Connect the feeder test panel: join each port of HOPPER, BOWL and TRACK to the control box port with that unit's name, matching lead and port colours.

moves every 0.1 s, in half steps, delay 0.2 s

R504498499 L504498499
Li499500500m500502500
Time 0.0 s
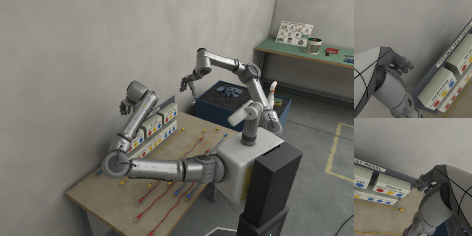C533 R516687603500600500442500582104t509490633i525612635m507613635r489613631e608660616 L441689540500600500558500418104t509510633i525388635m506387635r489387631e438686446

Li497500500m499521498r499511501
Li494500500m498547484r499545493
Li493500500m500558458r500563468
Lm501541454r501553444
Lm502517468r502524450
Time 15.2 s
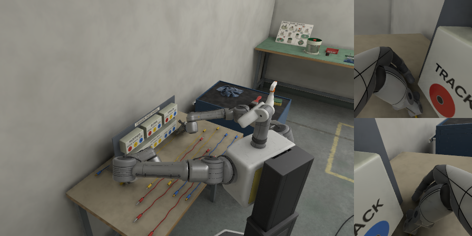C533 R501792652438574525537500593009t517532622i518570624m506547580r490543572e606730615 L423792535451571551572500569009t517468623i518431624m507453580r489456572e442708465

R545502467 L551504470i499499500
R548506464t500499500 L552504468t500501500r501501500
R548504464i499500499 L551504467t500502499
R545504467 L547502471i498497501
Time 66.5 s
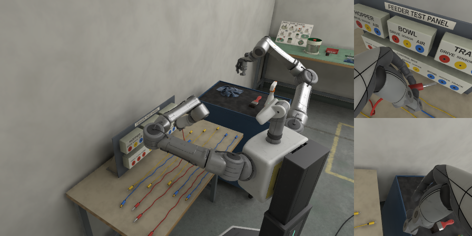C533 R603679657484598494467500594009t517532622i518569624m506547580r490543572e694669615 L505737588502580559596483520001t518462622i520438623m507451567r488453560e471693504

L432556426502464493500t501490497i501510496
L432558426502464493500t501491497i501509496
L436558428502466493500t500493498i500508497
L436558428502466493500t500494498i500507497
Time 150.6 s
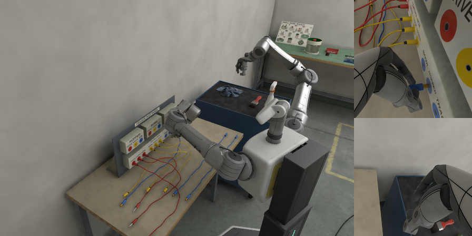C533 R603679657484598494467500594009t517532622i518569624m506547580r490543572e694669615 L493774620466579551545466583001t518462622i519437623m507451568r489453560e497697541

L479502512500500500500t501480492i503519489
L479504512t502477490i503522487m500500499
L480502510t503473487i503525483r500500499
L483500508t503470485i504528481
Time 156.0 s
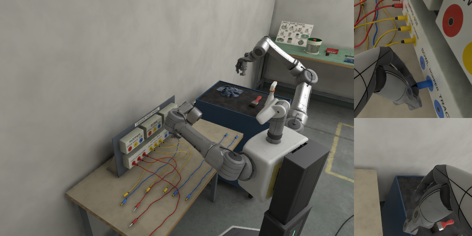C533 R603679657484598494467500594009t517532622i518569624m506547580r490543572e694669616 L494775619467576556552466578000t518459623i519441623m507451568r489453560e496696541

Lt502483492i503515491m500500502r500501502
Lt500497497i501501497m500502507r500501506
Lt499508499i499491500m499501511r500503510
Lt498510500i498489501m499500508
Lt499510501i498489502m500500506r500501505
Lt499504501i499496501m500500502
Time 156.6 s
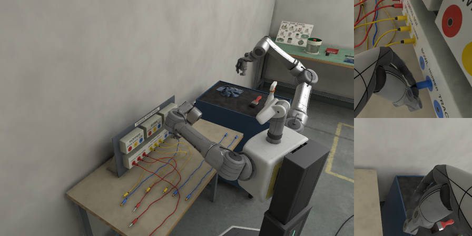C533 R603679657484598494467500594009t517532622i518569624m506547580r490543572e694669615 L494775620466576556552466578002t518462621i519436623m507453576r489456568e496696541

Lm500500502
Lt500499500i500502500
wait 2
L502494496
L505490494
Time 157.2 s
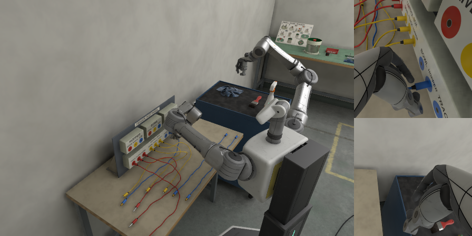C533 R603679657484598494467500594009t517532622i518569624m506547580r490543572e694669615 L494775620467576556552466578011t517468622i518430624m507453580r489456571e496696540

L510480490500502500500
L515472486498506501500
L521468484497516502500
L528470483495524504500
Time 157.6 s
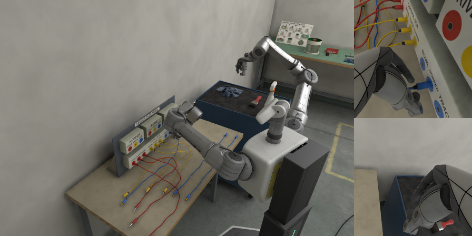C533 R603679657484598494467500594009t517532622i518569624m506547580r490543572e694669615 L496772618467576556553466578011t517468622i518430624m507453580r489456571e496693539

L540480489496530505500
L553490497495536506500
L568504506495538506500
L581510513495538506500
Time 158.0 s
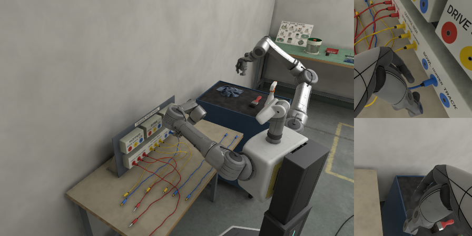C533 R603679657484598494467500594009t517532622i518569624m506547580r490543572e694669615 L502768616474577559566469569011t517468622i518430624m507453580r489456571e495689538

L584514516496536508500
L585514515496536508500
L585514515496538505500
L584514516496538505500
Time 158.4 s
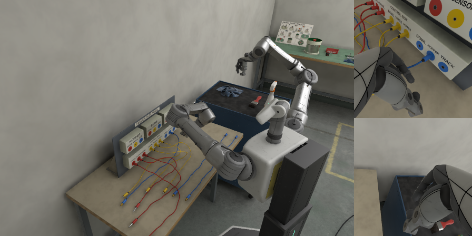C533 R603679657484598494467500594009t517532622i518569624m506547580r490543572e694669615 L518770619486578561584476549011t517468622i518430624m507453580r489456571e501688542

L582514514498538507500
L584514516499538508500e545502528
L584514516501536507500e547500527
L585514515501536507500e545504526
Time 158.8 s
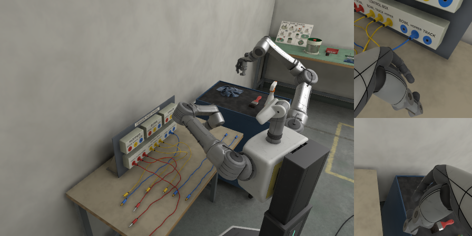C533 R603679657484599494467500594009t517532622i518569624m506547580r490543572e694669616 L537773623500579561595482524011t517468622i518430624m507453580r489456571e509688548

L582512514502538509500
L582514514502538509500
L582514514501538507500
L584514516501538507500
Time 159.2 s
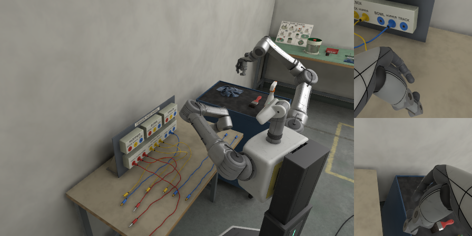C533 R603679657484598494467500594009t517532622i518569624m506547580r490543572e694669616 L556777627511580559599488497011t517468622i518430624m507453580r489456571e519688554

L578512515502536509500
L569512514503536508500
L559512510504536505500
L547512509504534505500
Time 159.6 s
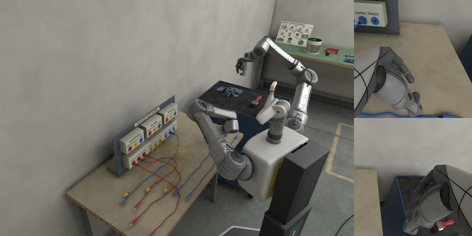C533 R603679657484599494467500594009t517532622i518569624m506547580r490543572e694669616 L574780631522581555595495470011t517468622i518430624m507453580r489456571e529690558

L532508505504526505500
L520504502502516503500
L510502500
L503500498500502500500
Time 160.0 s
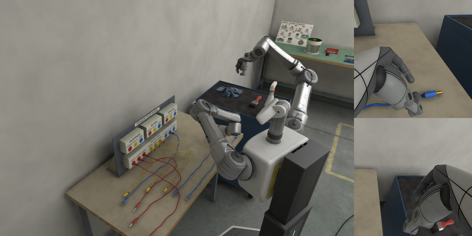C533 R603679657484599494467500594009t517532622i518569624m506547580r490543572e694669616 L585783633531581550586500448011t517468622i518430624m507453580r489456571e533692560

hold
hold
L501502504
L505508514
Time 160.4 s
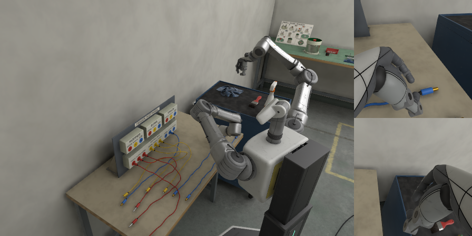C533 R603679657484598494467500594009t517532622i518569624m506547580r490543572e694669616 L586784634532581549584500445011t517468622i518430624m507453580r489456571e533692560

L510516523
L512522529502502499500
L511524524
L508522517
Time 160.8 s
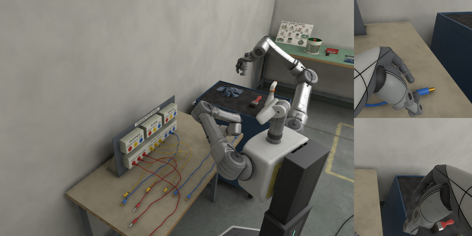C533 R603679657484599494467500594009t517532622i518569624m506547580r490543572e694669616 L588786638532581549584500445011t517468622i518430624m507453580r489456571e535694561

L503518508
L501518502
L500514497
L499510496
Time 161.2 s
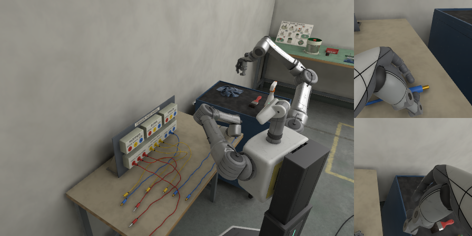C533 R603679657484598494467500594009t517532622i518569624m506547580r490543572e694669616 L590792641533581549583500445011t517468622i518430624m507453580r489456571e538700562

hold
hold
Li500500499
hold
Lt500498500i500502500
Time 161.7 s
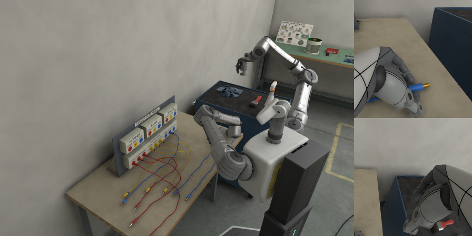C533 R603679657484598494467500594009t517532622i518569624m506547580r490543572e694669616 L590793641533581549583500445010t517468622i518431623m507453580r489456571e539702563

Lt501496500i500504500
Li500504500
Lt500496500i500505500
Lt500496500i500504500
Li501504500
Lt500501500i501505500
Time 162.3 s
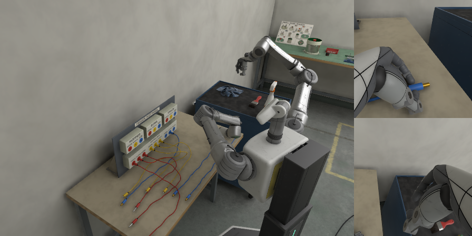C533 R603679657484599494467500594009t517532622i518569624m506547580r490543572e694669616 L589793641533581549583500445005t517465622i518434623m507453580r489456571e538702563

Lt500498500i500503499
Lt501493498i501506497m500500497r500500497
Lt501488496i501510494
Lt501488496i502511495m500500496r500500497
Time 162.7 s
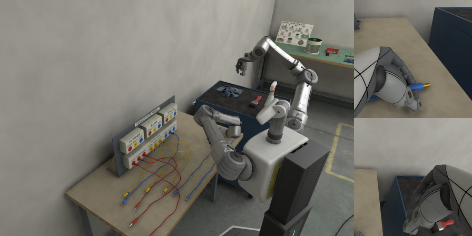C533 R603679657484598494467500594009t517532622i518569624m506547580r490543572e694669616 L589793641533581549583500445003t517464622i519437624m507453580r489456571e538702563

Lt501488496i502511495m500500497r500500497
Lt501488496m500500497r500500497
L500496497t501488496m500500497r500500497
L499488498t501488496m500500497r500500497
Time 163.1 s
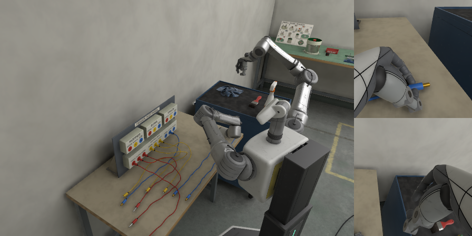C533 R603679657484598494467500594009t517532622i518569624m506547580r490543572e694669616 L590793641533581549583500445001t518462621i519438623m507452576r489456568e539702563

L498472497t501490497i502509496m500500497r500499497
L492458493500496500500t500494498i500505498m500500497r500499497
L479448486499488498500t500496499i500504499m500500497
L462442481500480497500i500504498m500500497r500499498
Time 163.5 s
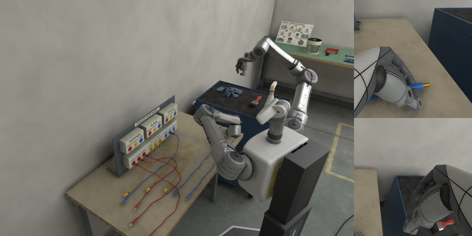C533 R603679657484598494467500594009t517532622i518569624m506547580r490543572e694669616 L589791641533581549583500445000t518461622i519437623m507452572r489456563e538700562

L446442473500472497500t500495498i501506497m500499498
L437444468499466496500t500493498i501507497r499499499
L431444467498462497500t501492497i502508496m500499499r499499499
L429444467498460497500t501491497i502509496
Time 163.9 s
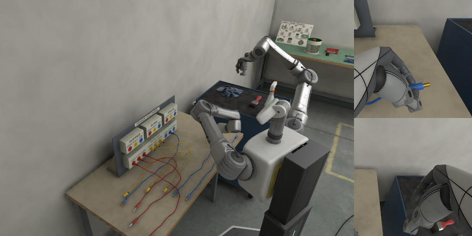C533 R603679657484598494467500594009t517532622i518569624m506547580r490543572e694669616 L582780638527580553590499457001t518462622i519437623m507452569r489455561e533691560

L430442466498460497500t501489496i502510495
L431444467498462494500t501488496i501511495
L430442468499462496500t501489496
L429442467498460497500t501488496i502512495
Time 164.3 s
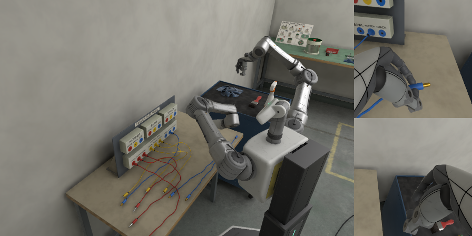C533 R603679657484598494467500594009t517532622i518569624m506547580r490543572e694669616 L566768631514580558599495484001t518461622i519437623m507451568r488454560e526683556

L429446467498460497500t501488496
L430454468499462496500e476476478
L427472468499462496500
L426494467499460496500
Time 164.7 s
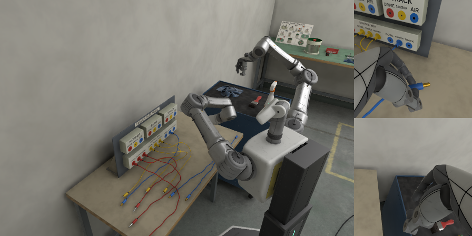C533 R603679657484598494467500594009t517532622i518569624m506547580r490543572e694669616 L551756625500580559599492512001t518461622i519437624m507451568r488454560e519676550

L423518466500460497500
L422530465500462497500
L422536465500462497500t501490496i502510495
L423538466502460496500t500494498i501506497
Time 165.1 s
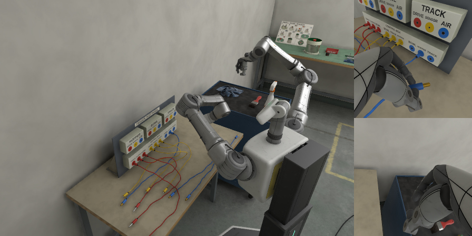C533 R603679657484598494467500594009t517532622i518569624m506547580r490543572e694669616 L535754618486581557591488539001t518461622i519437624m507451568r488454560e512675546

L423538466502462496500t501495498i501505497
L423538466502462496500
L422536465503462498500
L424536468502462499500
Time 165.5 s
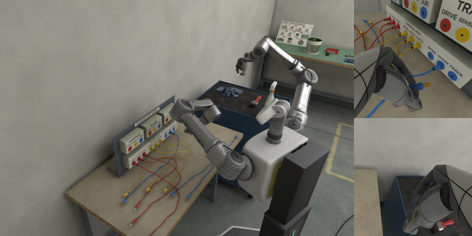C533 R603679657484598494467500594009t517532622i518569624m506547580r490543572e694669616 L517763611472581552576485563001t518461622i519437624m507451568r488454560e504682543

L429532477500468497500
L435528488500474497500
L444522500502484499500
L455514510
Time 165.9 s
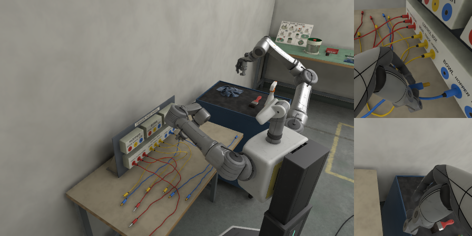C533 R603679657484598494467500594009t517532622i518569624m506547580r490543572e694669615 L499771605460581543554483582002t518462622i519437623m507451568r488454560e497691539

L469508512
L482502509500500500500
L492500503i501505498
hold
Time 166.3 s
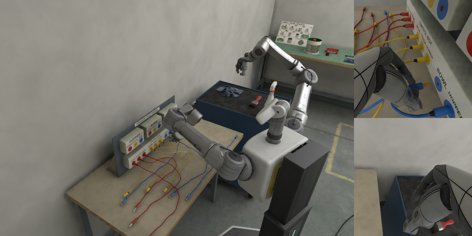C533 R603679657484599494467500594009t517532622i518569624m506547580r490543572e694669615 L491775606459581541550482585002t518462622i519437623m507451568r488454560e496693539

hold
hold
L499498498
L497496500500502500500
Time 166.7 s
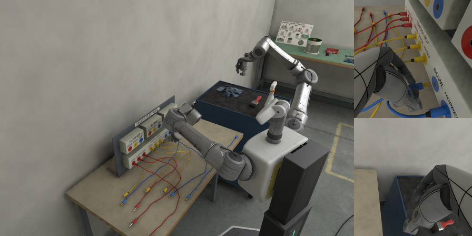C533 R603679657484598494467500594009t517532622i518569624m506547580r490543572e694669615 L490775607459581541550483585002t518462622i519437624m507451568r488454560e496694539

L496496501500504497500
L494496502500504497500
L492496503
L491498505500502500500
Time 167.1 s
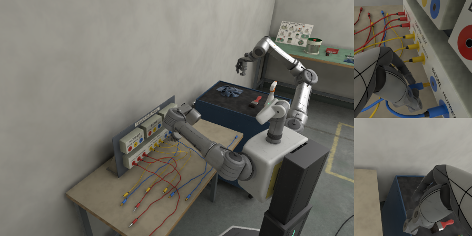C533 R603679657484598494467500594009t517532622i518569624m506547580r490543572e694669615 L489775608460582542552482584002t518462622i519437624m507451568r488454560e495693539

L492498503
L494498502
L497498500500500500500
hold
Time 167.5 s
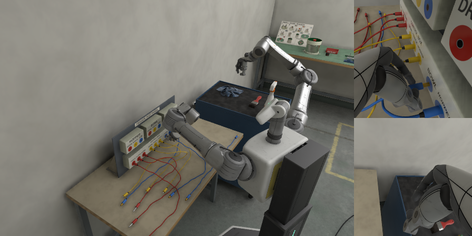C533 R603679657484598494467500594009t517532622i518569624m506547580r490543572e694669615 L487774609461582542552482583002t518462622i519437624m507451568r488454560e495693539

hold
hold
L494498499t501491497i502510496m500501501r500500501
L488498504t502485494i503515492
L483500508t502483493i503516491m500500501
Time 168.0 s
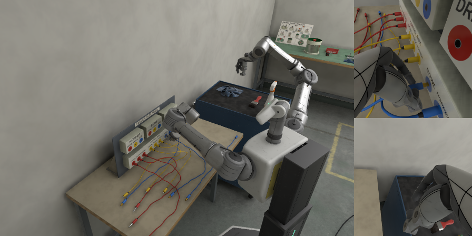C533 R603679657484598494467500594009t517532622i518569624m506547580r490543572e694669615 L487774610461582542552482583002t518461622i519437624m507451568r488454560e495694539

L479502512t502480491i503519489
L477502513t503477490i504522487m500499499
L477500510t503474488i505525485
L479500509t503471486i505527482r500500499
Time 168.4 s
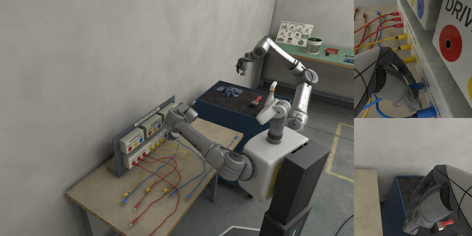C533 R603678657484598495467500594009t517532622i518569624m506547580r490543572e694669615 L485775611461582542552482583000t518461621i520438622m507452569r488454561e496695539

L481500508t504467483i507530479
L486500505t504466481i507531477
L491498502t504466481
L493498501t504466481
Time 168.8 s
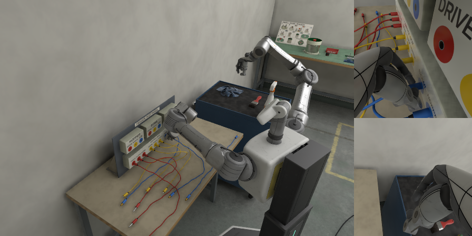C533 R603679657484598494467500594009t517532622i518569624m506547580r490543572e694669616 L484775612461582542552482583000t518460621i519438622m507451568r488454560e496695540

Lt504466481
Lt504467481
Lt504467481
Lt503474487i505525484
L494498499t501491497i502510496
L500496497t500501500i500500501
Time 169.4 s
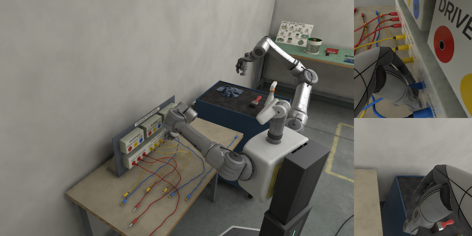C533 R603679657484598494467500594009t517532622i518569624m506547580r490543572e694669616 L484775612461582542553482583000t518460621i519438622m507451568r488454560e496695540

L503492498i500499500
L506486495
L514476489500504500500t500501500i500500499
L522468483500510500500t499503500i499498499
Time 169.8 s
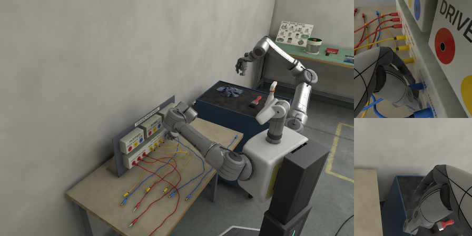C533 R602679657484599494467500594009t517532622i518569624m506547580r490543572e694669616 L484774612461582542552482583002t518462622i519436623m507451568r488454560e496694540

L532466483500520503500t499504500i499496500m500500501r500500501
L545472486500528503500t499504500m500501505r500502505
L565488492498534504500t499503500m500501506r501503507
L584500503498536504500t500503501i500498501m500500506r501503507
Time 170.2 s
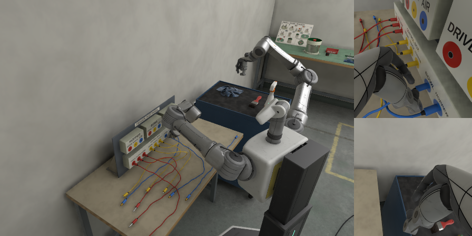C533 R603678657484598494467500594009t517532622i518569624m506547580r490543572e694669615 L490768609464581546561483577006t517464622i518433623m507451568r488454560e495689537

L597510511498536504500m500500506r500501506
L605512514498538504500m500501506r500500504
L607514513498538504500m500500502
L607514513498538504500m500500502r500500501
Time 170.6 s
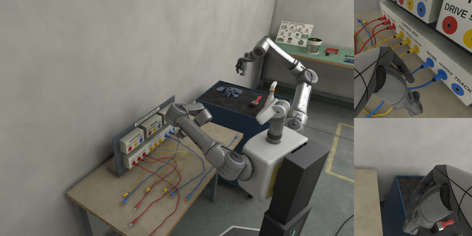C533 R603679657484598494467500594009t517532622i518569624m506547580r490543572e694669615 L509768611475581553580486558010t517467622i518431624m507452577r489457569e498685539

L607514513498536504500m500500502r500500501
L605514514500536503500m500500502
L605514514500538503500m500500501
L605514514500538503500
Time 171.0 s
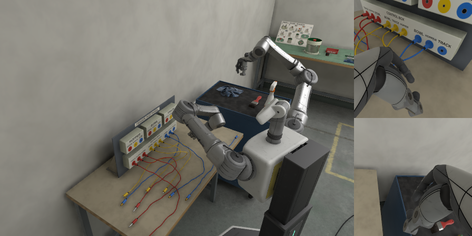C533 R603679657484599494467500594009t517532622i518569624m506547580r490543572e694669616 L533772615488581557593490534010t517468622i518430624m507453580r489457571e509685547

L605512514501538504500e560504532
L605512514502538503500e561504529
L605514514502538503500
L605514514502538503500
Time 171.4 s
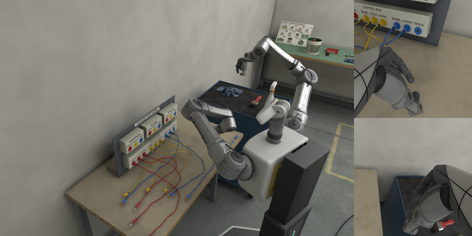C533 R603679657484599494467500594009t517532622i518569624m506547580r490543572e694669616 L556775619501581558600493507010t517468622i518430624m507453580r489457571e521686554

L605512514502538503500
L604512516501538504500
L599514514501538504500
L592514514502536503500
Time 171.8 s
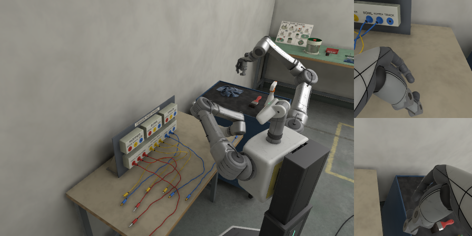C533 R603679657484599494467500594009t517532622i518569624m506547580r490543572e694669616 L582779623517581556597497476010t517468622i518430624m507453580r489457571e537688560

L578514513504536502500
L564514511504534502500
L545510506503526500500
L527506502503516500500e500520503
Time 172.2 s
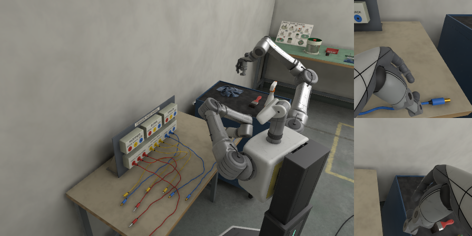C533 R603679657484598494467500594009t517532622i518569624m506547580r490543572e694669616 L599782626527581552589500454010t517468622i518430624m507453580r489457571e545691562

L510502500500508500500e491518502
hold
hold
hold
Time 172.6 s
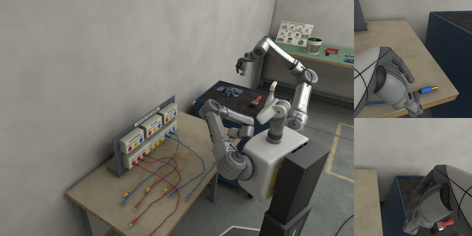C533 R603679657484598494467500594009t517532622i518569624m506547580r490543572e694669616 L605784627532581549583500445010t517468622i518430624m507453580r489457571e546693563

L502502506e498514501
L505508514e498534504
L508516524e496552505
L509522531e499560506
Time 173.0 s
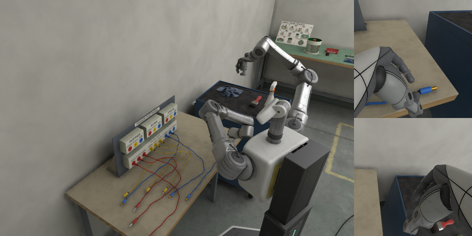C533 R603679657484598494467500594009t517532622i518569624m506547580r490543572e694669616 L605784628532581549583500445010t517468622i518430624m507453580r489457571e546694563

L509524528e497562502
L506524518e493562501
L503522508e492550499
L500520500e493540498
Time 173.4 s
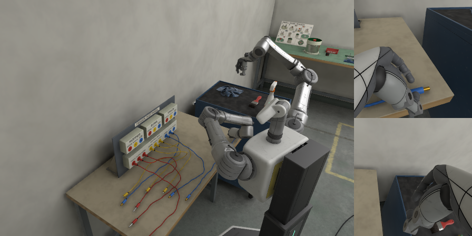C533 R603679657484598494467500594009t517532622i518569624m506547580r490543572e694669616 L607789634532581549583500445010t517468622i518430624m507453580r489457571e545705564

L499512498e496532498
L499508498e492530496
L500504497502500499500e496518498
Le503508500
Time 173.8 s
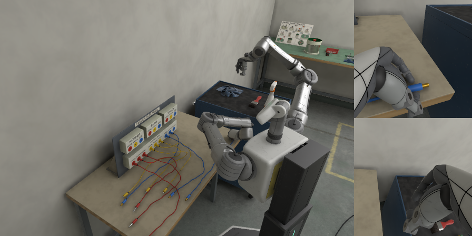C533 R603679657484599494467500594009t517532622i518569624m506547580r490543572e694669616 L607793635533581549583500445010t517467622i518430624m507453580r489457571e543714564

hold
hold
Lt500499500i500502500
Lt501496500i500505500
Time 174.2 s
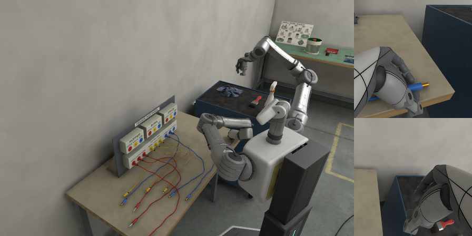C533 R603679657484598494467500594009t517532622i518569624m506547580r490543572e694670616 L607793635533581549583500445010t517467622i518430624m507453580r489457571e543715563

hold
Li500505500
Lt500496500i500505500
hold
Lt500501500i500500501
